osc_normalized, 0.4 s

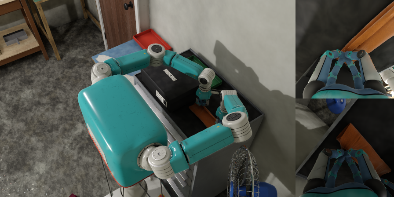R 510 -126 1009, 0 -1 -100, -1 100 -1, 4, tips 0 -10 120, 5 0 118, 0 7 120, -7 0 119. L 504 37 1010, 0 0 -100, 0 -100 0, 0, tips 0 9 120, 7 0 119, 0 -4 118, -6 0 119. Base. Camera -229 -694 2277, 30 56 -77, 86 -51 -4

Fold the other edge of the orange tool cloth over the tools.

[0.062, -0.001, -0.139, 0.000, 0.000, 0.000, 1.00, 0.000, 0.000, 0.000, 0.000, 0.000, 0.000, 0.000, 0.000, 0.000, 0.000, 0.000, 0.000, 0.070, -0.004, -0.138, 0.000, 0.000, 0.000, 1.00, 0.000, 0.000, 0.000, 0.000, 0.000, 0.000, 0.000, 0.000, 0.000, 0.000, 0.000, 0.000, 0.000, 0.000, 0.000]
